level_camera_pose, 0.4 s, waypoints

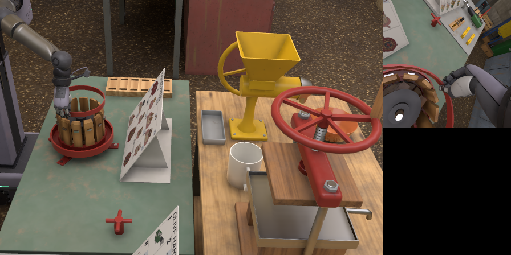R -393 994 1361, 3 95 30, -6 30 -95, 0, tips 14 36 104, 17 45 104, 5 45 105, -10 40 103. Base. Camera 1225, 4 60 80, 100 -6 0
R402749590503595530494530405000t500500500i500500500m500500500r500500500 B500500500

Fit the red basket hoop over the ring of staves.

R401753591503596529494530405000t505537474i498477487m499487493
